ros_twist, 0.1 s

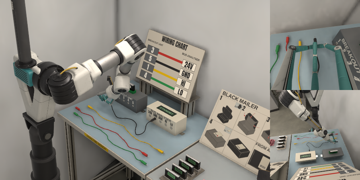R 531 195 899, 11 71 -69, 80 -47 -36, 13, tips 0 -5 197, 8 8 197, 20 -11 176. Camera -711 -1419 2122, 59 64 -49, 74 -67 1

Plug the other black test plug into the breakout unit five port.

twist: {linear: {x: -0.012, y: -0.098, z: 0.044}, angular: {x: -0.06, y: 0.06, z: -1.00}}
gripper: {position: 0.000}
thumb: {thumb_x: 0.000, thumb_y: 0.000, thumb_z: 0.000}
index: {index_x: 0.000, index_y: 0.000, index_z: 0.000}
middle: {middle_x: 0.000, middle_y: 0.000, middle_z: 0.000}
